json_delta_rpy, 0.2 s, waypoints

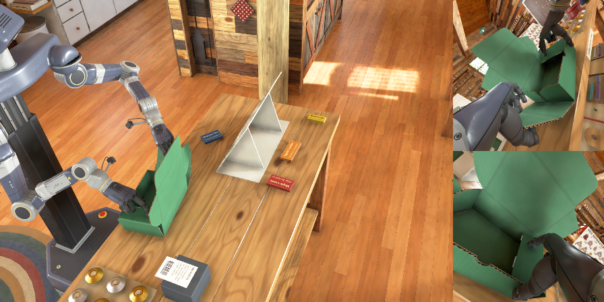R 534 -113 74, 24 -8 -97, 97 10 23, 96, tips 15 -9 123, 23 102 125, 7 105 126, -10 40 66, -22 39 59. L 507 165 85, 33 -15 -93, -66 66 -34, 26, tips 16 -18 107, 17 -75 108, 6 -44 74, -10 -40 66, -21 -39 60. Base. Camera 1314 -792 1169, -36 66 -66, 91 41 -9

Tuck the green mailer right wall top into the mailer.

{"right": {"position": {"x": -1.9, "y": 0.8, "z": -14.7}, "rotation": {"roll": 0.3, "pitch": 3.4, "yaw": 0.3}, "grip": 0.91, "thumb": {"thumb_x": -0.2, "thumb_y": 1.1, "thumb_z": 0.2}, "index": {"index_x": 0.2, "index_y": 2.8, "index_z": -1.4}, "middle": {"middle_x": 0.7, "middle_y": -18.2, "middle_z": 2.5}, "ring": {"ring_x": -0.2, "ring_y": 0.6, "ring_z": 0.7}, "little": {"little_x": 0.5, "little_y": 0.2, "little_z": 0.7}}, "left": {"position": {"x": 16.3, "y": -30.2, "z": 15.4}, "rotation": {"roll": 9.3, "pitch": 1.7, "yaw": 0.9}, "grip": 0.28, "thumb": {"thumb_x": 0.3, "thumb_y": 0.1, "thumb_z": -0.2}, "index": {"index_x": -0.3, "index_y": 0.6, "index_z": 0.4}, "middle": {"middle_x": 0.0, "middle_y": 0.0, "middle_z": -0.1}, "ring": {"ring_x": -0.1, "ring_y": 0.3, "ring_z": 0.7}, "little": {"little_x": 0.2, "little_y": 0.0, "little_z": 0.0}}, "base": {"forward": 0.0, "left": -0.2, "turn_left": 0.0}}
